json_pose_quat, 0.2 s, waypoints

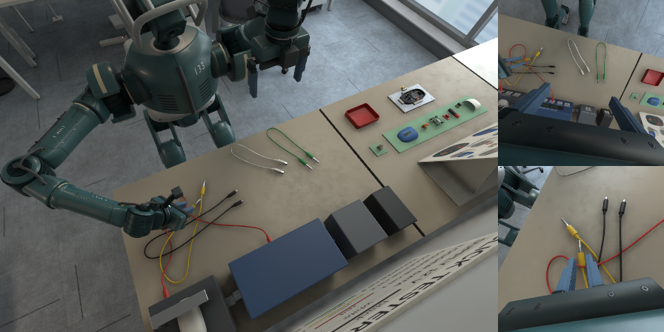R 427 -142 49, -28 48 -83, 86 51 1, 19. L 377 178 386, 0 0 -100, 0 100 0, 110. Base. Camera 769 -85 813, -44 21 -87, 44 90 0
{"right": {"position": [0.427, -0.142, 0.049], "rotation": [0.254, -0.471, -0.832, -0.147], "gripper": 0.019}, "left": {"position": [0.377, 0.178, 0.386], "rotation": [0.000, -0.001, 1.000, 0.000], "gripper": 0.110}, "base": [0.000, 0.000, 0.000]}

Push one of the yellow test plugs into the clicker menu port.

{"right": {"position": [0.417, -0.124, 0.017], "rotation": [0.249, -0.498, -0.816, -0.155]}}
